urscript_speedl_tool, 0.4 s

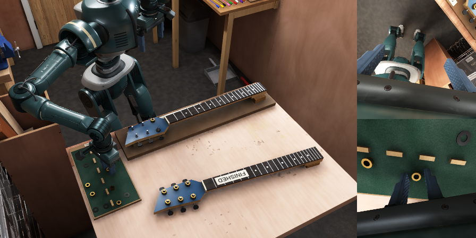R -253 1052 768, 0 100 0, -73 0 68, 29. L -104 791 1193, 0 100 0, -55 0 -83, 110. Base. Camera 2036, 0 72 70, 100 0 0

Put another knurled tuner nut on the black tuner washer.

speedl(in_tool([0.000, 0.000, 0.000, 0.00, 0.00, 0.00]), a=5) # right
rq_move(235) # right
speedl(in_tool([0.000, 0.000, 0.000, 0.00, 0.00, 0.00]), a=5) # left
rq_move(0) # left
set_base([0.000, 0.000, 0.000])
